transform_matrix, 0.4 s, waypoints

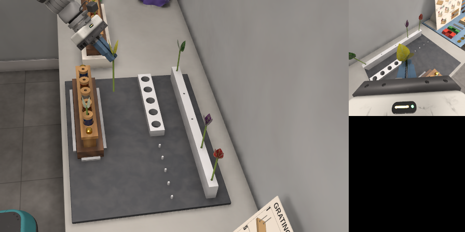R 588 96 304, 63 -44 -64, -57 -82 0, 4. Base. Camera 481 -999 1154, 21 68 -70, 98 -20 9
matrix: 0.529 -0.567 0.632 0.588 -0.363 -0.824 -0.436 0.096 0.767 0.001 -0.641 0.304; gripper: 0.004
base: 0.000 0.000 0.000

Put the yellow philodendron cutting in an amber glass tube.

matrix: 0.531 -0.571 0.626 0.502 -0.365 -0.821 -0.440 0.074 0.765 0.005 -0.644 0.304; gripper: 0.000
